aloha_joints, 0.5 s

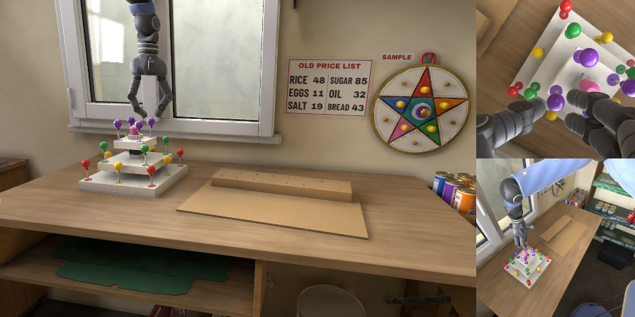R joints 115 19 -118 94 -69 24 45, 808 -40 1079, -2 1 -100, -48 88 2, 23, tips 0 -23 176, 15 22 178, -15 22 178. Torso joints 740. Base. Camera -104 -498 1196, 95 18 -26, 19 -98 2
[2.011, 0.325, -2.060, 1.634, -1.204, 0.412, 0.781, 0.15, 0.000, -0.023, 0.176, 0.015, 0.022, 0.178, -0.015, 0.022, 0.178, 0.740, 0.000, 0.000, 0.000]

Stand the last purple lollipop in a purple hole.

[2.101, 0.432, -1.990, 1.910, -1.236, 0.411, 0.944, 0.22, 0.000, -0.029, 0.176, 0.015, 0.027, 0.178, -0.015, 0.027, 0.178, 0.740, 0.000, 0.000, 0.000]
